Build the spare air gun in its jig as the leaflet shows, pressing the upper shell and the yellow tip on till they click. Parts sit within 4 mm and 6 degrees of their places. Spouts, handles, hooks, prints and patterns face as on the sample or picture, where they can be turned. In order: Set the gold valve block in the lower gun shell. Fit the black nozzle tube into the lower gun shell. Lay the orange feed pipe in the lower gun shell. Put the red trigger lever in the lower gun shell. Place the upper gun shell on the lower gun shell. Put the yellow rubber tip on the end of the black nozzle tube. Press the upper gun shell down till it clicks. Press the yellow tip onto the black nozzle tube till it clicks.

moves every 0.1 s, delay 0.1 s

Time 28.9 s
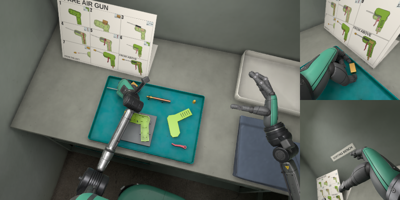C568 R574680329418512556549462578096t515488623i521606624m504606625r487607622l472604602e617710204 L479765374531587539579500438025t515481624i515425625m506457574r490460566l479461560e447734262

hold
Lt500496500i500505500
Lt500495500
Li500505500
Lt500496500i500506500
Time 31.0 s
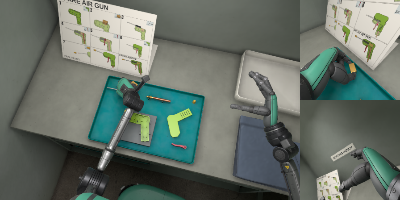C568 R574680329418512556549462579096t515488623i521606624m504606625r487607622l472604602e617710204 L479757372529587541582500442015t515474624i515433625m506456563r490459557l478459552e448734262

L510476466500486500500m500499499r500499499l500499499e499503492
L514485453500484500500e499505487
L515494447500483500500e500507485
L516499446499483500500e506508482
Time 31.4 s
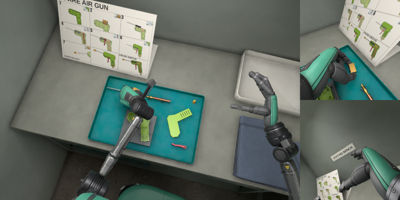C568 R574680329418511556549462579096t515488623i521606624m504606625r487607622l472604602e617710204 L483752356520586547591501459015t515474624i515433625m506455563r490458556l478458551e448736257

L515503447499483500500e513508480
L515504451499484500500e516507479
L513507459499486501500
L510509469499490501500
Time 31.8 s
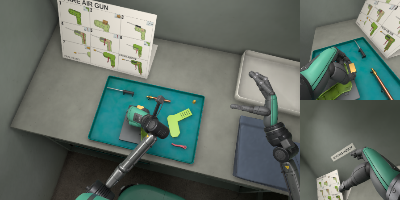C568 R574680329418512556549462578096t515488623i521606624m504606625r487607622l472604602e617710204 L489753336509587549598501480015t515474624i515433625m506455563r490458556l478458551e454739249

L506510479500494500500
L503507488
L501503494
hold
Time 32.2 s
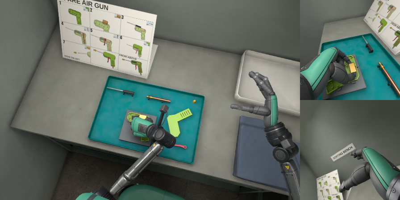C568 R574680329418512556549462579096t515488623i521606624m504606625r487607622l472604602e617710204 L490756330507586550599501486015t515474624i515433625m506455563r490458556l478458551e455740245

L500500500
hold
L500501500
L500503500500502500500
L500505500501503500500
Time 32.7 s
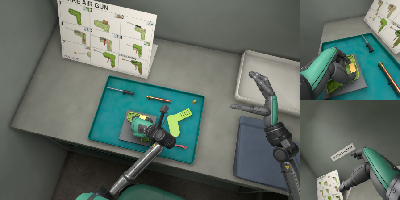C568 R574680329418512556549462579096t515488623i521606624m504606625r487607622l472604602e617710204 L490757330507587550599501485015t515474624i515433625m506455563r490458556l478458551e455740245

L500506500
L500506500500501500500
L501505500
L502503500
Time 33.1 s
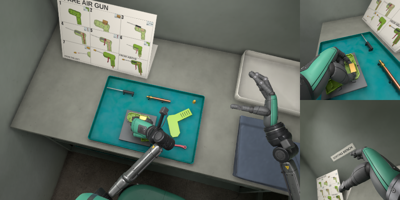C568 R574680329418512556549462578096t515488623i521606624m504606625r487607622l472604602e617710204 L490759331508586550598501483015t515474624i515433625m506455563r490458556l478458551e454740244

L501503499
L500503499
hold
hold
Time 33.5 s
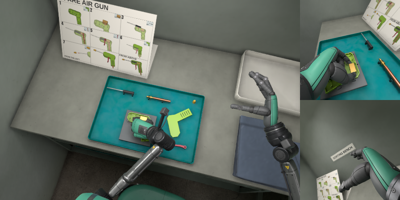C568 R574680329418512556549462578096t515488623i521606624m504606625r487607622l472604602e617710204 L491760330508586550598501483015t515474624i515433625m506455563r490458556l478458551e454740243

Lt501484496i503517495r500499500
L500500500t500493499i501507499
Lt500501500i500499500r500501500
Lt500501500r500501500
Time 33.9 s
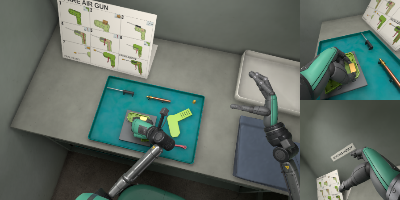C568 R574680329418512556549462579096t515488623i521606624m504606625r487607622l472604602e617710204 L491760330508586550598501483016t515474624i515432626m506455563r490457556l478458551e454740243

Lt500502500i500499500
Lt500503500i500499500
Lt500504500i500498500
Lt499505500i500498499
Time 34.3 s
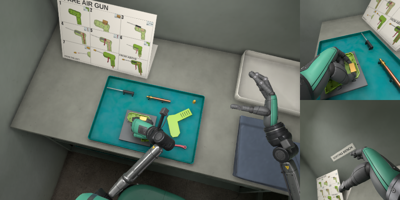C568 R574680329418512556549462578096t515488623i521606624m504606625r487607622l472604602e617710204 L491760330508586550598501483018t515475624i515429626m506455563r490458556l478458551e454740243

Lt499506500
Li500499500
Lt499506500
L501499500t499506501
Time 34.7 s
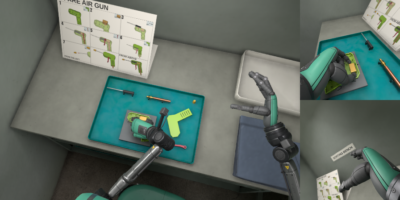C568 R574680329418512556549462579096t515488623i521606624m504606625r487607622l472604602e617710204 L490760330508586550598501483020t515476623i514428625m506455563r490458556l478458551e454740243

L500498500t499507501
L500494500
L500491500t499506501
L501490500
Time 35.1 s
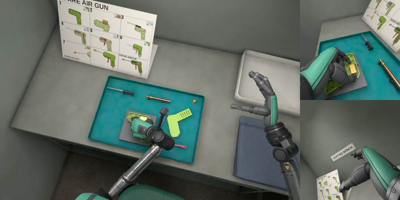C568 R574680329418512556549462578096t515488623i521606624m504606625r487607622l472604602e617710204 L490758330508586550598501483026t514483624i515428625m506455563r490458556l478458551e454740244

L500491500t500499500m500501504r500501502l500501501
L500494500t500496500m500501506r500501506l501502505
Lm500500507r500501505l500501504
L500499500m500500506l500501503
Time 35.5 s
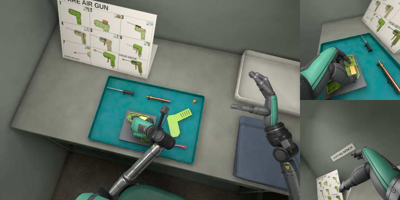C568 R574680329418512556549462578096t515488623i521606624m504606625r487607622l472604602e617710204 L491756330508586550598501483023t515480624i515428625m506456568r490460561l478460554e454740244

Lm500500502r500500502l501502503
L500499500t500498500i500502500m500500504r500500505l501501505
L500496500i501503500
L499491501500502500500t501492499i501509499m500500502r500500502l500499501
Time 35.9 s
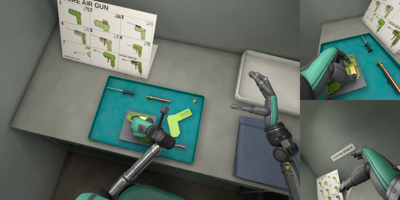C568 R574680329418512556549462578096t515488623i521606624m504606625r487607622l472604602e617710204 L491755330508586550598501482020t515478624i515430625m506456573r490460566l479461559e454740244

L497489503501507500500t500497500i500502500m500500502r500500501l500500501
L495491506501512500500t501493499i501507499m499500500r500500499l500500499e481499503
L491494509501516500500t500501500i500497500m500500501r500500501l500500501
L489496512501518500500t500502500
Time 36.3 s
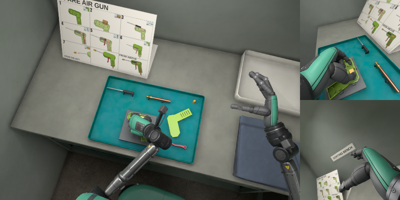C568 R574680329418512556549462579096t515488623i521606624m504606625r487607622l472604602e617710204 L488752333517586549594501465013t515473624i516434625m506457574r490460566l479461559e448739245

L488498513501519500500
L489499513501520499500
L489500513501520499500i499500500
L488500514501520499500
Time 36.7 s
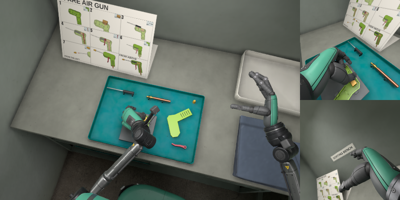C568 R574680329418512556549462578096t515488623i521606624m504606625r487607622l472604602e617710204 L484751339531585543580501440017t515476624i515431625m506456574r490460566l479461560e435737244

L488500514501520499500e466488502
L488500514500520499500e466486503
L488500514500520499500e468484504
L488500515501519499500e470483504
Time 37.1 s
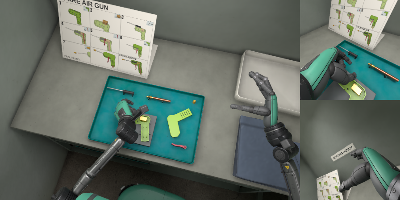C568 R574680329418512556549462578096t515488623i521606624m504606625r487607622l472604602e617710204 L481751344541585534563500422017t515476624i515431625m507456574r490460566l479461560e422732245

L489500514501519499500
L489501514500520499500
L489501515500520499500
L488500515500520499500
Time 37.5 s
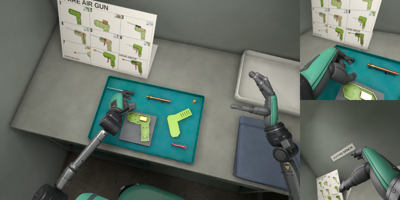C568 R574680329418512556549462578096t515488623i521606624m504606625r487607622l472604602e617710204 L476752349550584521539500408017t515476624i515431625m507456574r490460566l479461560e410724248

L489500515500520499500
L489501514500520499500
L489502514500519499500
L489503515500519499500
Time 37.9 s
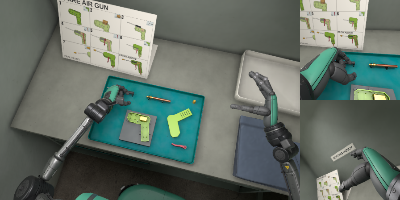C568 R574680329418512556549462578096t515488623i521606624m504606625r487607622l472604602e617710204 L472752356555583505508500400017t515476624i515431625m507456574r490460566l479461560e402714255

L490504515500519499500
L490504515500519498500
L491504513500517499500
L493503510500514499500
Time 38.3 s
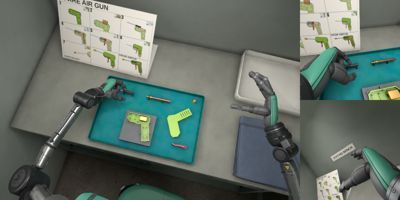C568 R574680329418512556549462578096t515488623i521606624m504606625r487607622l472604602e617710204 L468753361556582492486500401017t515476624i515431625m507456574r490460566l479461560e403709263

L495504507500510499500
L495504507
L497503505500502500500
hold
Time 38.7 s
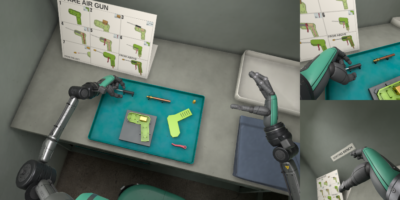C568 R574680329418512556549462578096t515488623i521606624m504606625r487607622l472604602e617710204 L466755363556582486476500403017t515476624i515431625m507456574r490460566l479461560e407711266

L500500500
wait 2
L503501501
L506502503
L510506506500499500500
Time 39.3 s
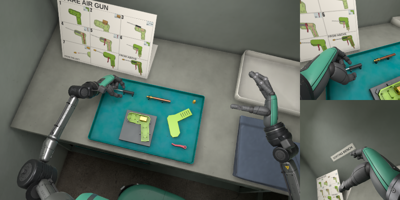C568 R574680329418512556549462578096t515488623i521606624m504606625r487607622l472604602e617710204 L467755364556582486476500403017t515476624i515431625m507456574r490460566l479461560e408711267

L512511507
L510515506500499501500
L504515503
L501512501
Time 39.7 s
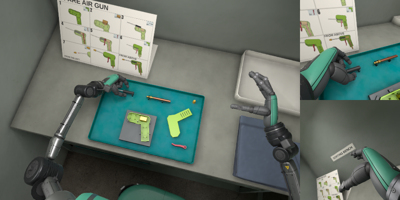C568 R574680329418512556549462579096t515488623i521606624m504606625r487607622l472604602e617710204 L471761366555582487477500403017t515476624i515431625m507456574r490460566l479461560e412714269

L499508500
hold
L500501499
hold
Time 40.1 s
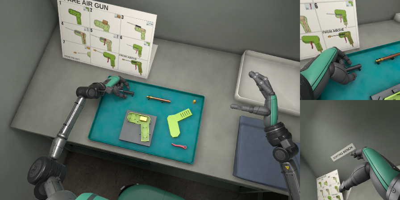C568 R574680329418512556549462578096t515488623i521606624m504606625r487607622l472604602e617710204 L471763366555582487477500403017t515476624i515431625m507456574r490460566l479461560e413714269

hold
Lt500499500
Lt500496500i500504500
hold
Lt500496500i500504500
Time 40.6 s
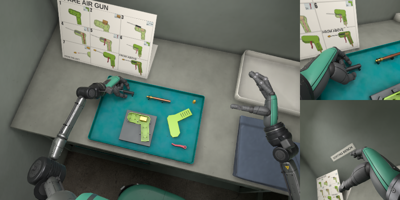C568 R574680329418512556549462579096t515488623i521606624m504606625r487607622l472604602e617710204 L471763366555582487477500403012t515472624i515434625m507457574r490460566l479461560e413714269

Lt500497500i500504500
Lt500497500i501504500
Lt500497500i501504500
Lt500497500i501504500
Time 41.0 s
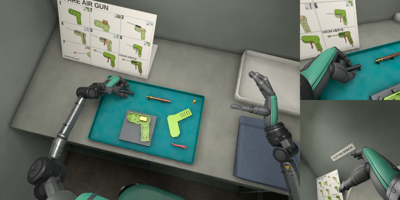C568 R574680329418512556549462579096t515488623i521606624m504606625r487607622l472604602e617710204 L471763366555582487477500403007t515469624i516438625m507456574r490460566l479461560e413714269

Lt500497500i500504500
Lt500497500i500504500
Lt500496500i500504500
Lt499500500i500501500
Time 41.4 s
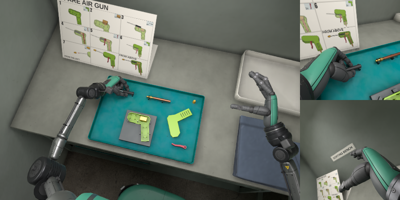C568 R574680329418512556549462578096t515488623i521606624m504606625r487607622l472604602e617710204 L471763366555582487477500403003t515467624i516441626m507456574r490460566l479461560e413714269

Lt500496498i501505498m500500499r500500499l500500499
Lt500492497i501509496m500500497r500500497l501500497
Lt501489496i502510496
Lt501489497m500500497r500500497
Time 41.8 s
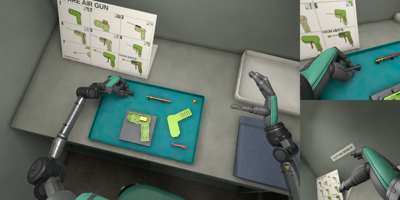C568 R574680329418512556549462579096t515488623i521606624m504606625r487607622l472604602e617710204 L471763366555582487477500403002t515466624i516443625m507456572r491460564l479461558e413714269

Lm500500497r500500497l501500497
Lm500500497
Li501509497m500500497r500500497
L500499500m500500497r499500497l500500498
L500495500
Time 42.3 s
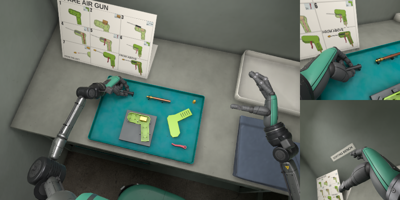C568 R574680329418512556549462579096t515488623i521606624m504606625r487607622l472604602e617710204 L471763366555582487477500403001t515466624i517443625m507456568r491460561l480461555e413714269

L500490500m500500497r500499497l500500498
L501481496
L503474489t502491497m500500497r500499498l500499498
L505476475500499500500
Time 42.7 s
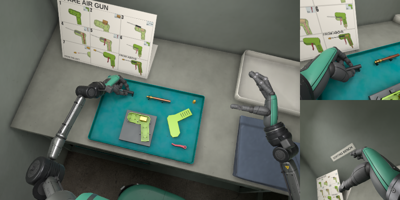C568 R574680330418512556549462579096t515488623i521606624m504606625r487607622l472604602e617710204 L471756364555582487478500403001t515466624i516442625m507456565r491459557l479460552e409712268

L508484460e469484476
L511493452m500499499r499499499l500499499
L512500451500500499500
L510505458
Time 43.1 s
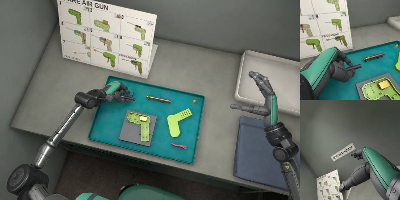C568 R574680329418512556549462579096t515488623i521606624m504606625r487607622l472604602e617710204 L474752349555583488479500402002t516466624i516442625m507456563r490459556l478459551e397706258

L508508467r500498499l500499500
L506508478
L504507485
L502504493
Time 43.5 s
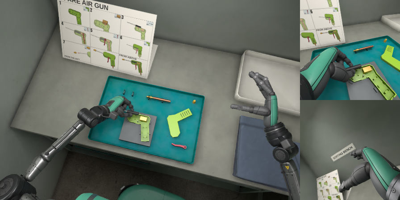C568 R574680329418512556549462579096t515488623i521606624m504606625r487607622l472604602e617710204 L478756336556582488479501402002t516466624i516442625m507455563r490457556l478458551e394704252

hold
L500500500
hold
hold
L500501500500500501500
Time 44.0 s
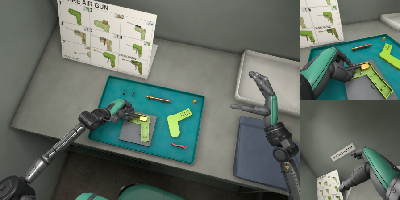C568 R574680329418512556549462578096t515488623i521606624m504606625r487607622l472604602e617710204 L478756336556582488479500402002t516466624i516442625m507455563r490457556l478458551e394704252

L500503500500500502500
L500504500
L500504500
L501505500
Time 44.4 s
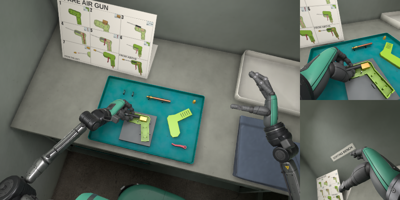C568 R574680329418512556549462578096t515488623i521606624m504606625r487607622l472604602e617710204 L478757336554583488479500402002t516466624i516442625m507455563r490457556l478458551e394705252

L501506499
L501505499
L500504500
L500502500
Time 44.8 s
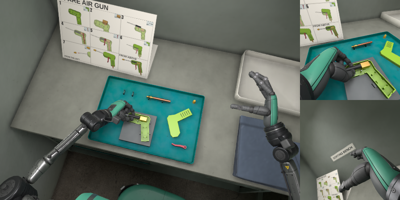C568 R574680329418512556549462578096t515488623i521606624m504606625r487607622l472604602e617710204 L478760336554583488478500402002t516466624i516442625m507455563r490457556l478458551e395706252

L500501500
hold
hold
Lt501494498i501505498
Lt500499500i500501500
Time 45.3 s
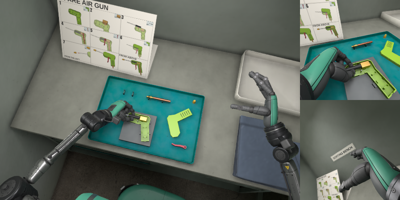C568 R574680329418512556549462578096t515488623i521606624m504606625r487607622l472604602e617710204 L478760336554583488479500402002t516466624i516443625m507455563r490457556l478458551e395706252

Lt500501500i500499500
L500498500t500501500i500498500
L500496501
L500492501
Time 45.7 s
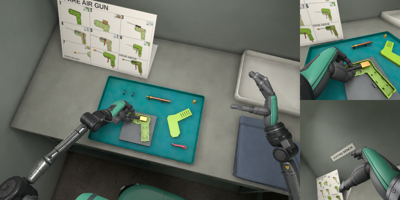C568 R574680329418512556549462579096t515488623i521606624m504606625r487607622l472604602e617710204 L478759336554583488479500402005t515468624i517441625m507455563r490457556l478458551e395706252

L500490500
L500490499m500500501
L500492499i499498500m500500504r500501502l500501501
Lm500501504r500502506l501502505
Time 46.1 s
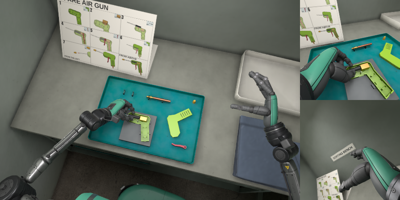C568 R574680329418512556549462578096t515488623i521606624m504606625r487607622l472604602e617710204 L478756336554583488479500402005t515468624i516440625m507455564r490457556l478458551e394704252

Lt500501501i499498501m500501508r500502504l500502504
Lm499500505r500502507l501502506
Lm499499504
L501497501t500505500i500495500m500500502r500501505l501501504
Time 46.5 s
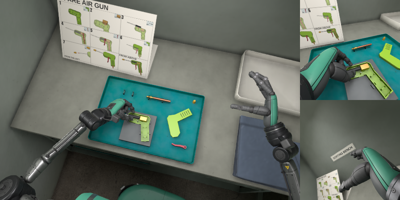C568 R574680329418512556549462579096t515488623i521606624m504606625r487607622l472604602e617710204 L478755336554583488479500402007t515469625i516438626m506456571r490460563l478461557e394704252

L502492502t500506500i500494500m500500502r500500502
L507489506500500499500m500500502
L517491516500500497500m500500502r500500501
L528496525499501496500i499499500
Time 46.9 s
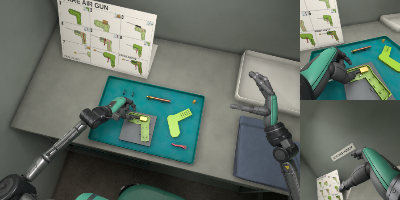C568 R574680329418512556549461578096t515488623i521606624m504606625r487607622l472604602e617710204 L481752339556582488479500402015t515474625i516432626m506456573r490460566l479461559e396706255

L536500532499501495500m500501501
L539503533499501495500
L535506529499500495500
L527507522500500497500
